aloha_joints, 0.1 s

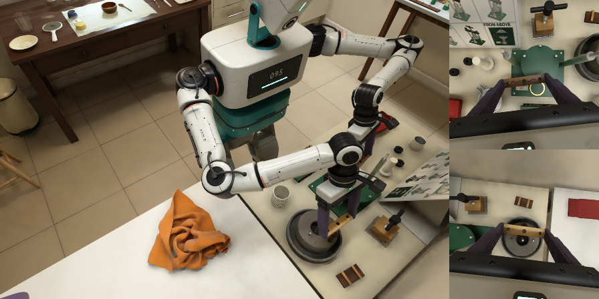R joints 77 17 -63 88 -122 104 59, 565 -71 177, 33 0 -94, 1 -100 0, 99. L joints 92 49 -90 126 -106 90 88, 435 190 130, 30 6 -95, 20 -98 0, 99. Torso joints 303. Base. Camera 665 -513 923, -51 33 -79, 53 85 1
[1.603, 0.852, -1.578, 2.192, -1.858, 1.563, 1.543, 0.77, 1.348, 0.301, -1.091, 1.542, -2.127, 1.811, 1.035, 0.77, 0.303, 0.000, 0.000, 0.000]

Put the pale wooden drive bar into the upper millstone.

[1.602, 0.851, -1.579, 2.192, -1.861, 1.563, 1.545, 0.70, 1.375, 0.400, -1.207, 1.729, -2.015, 1.765, 1.167, 0.69, 0.304, 0.000, 0.000, 0.000]
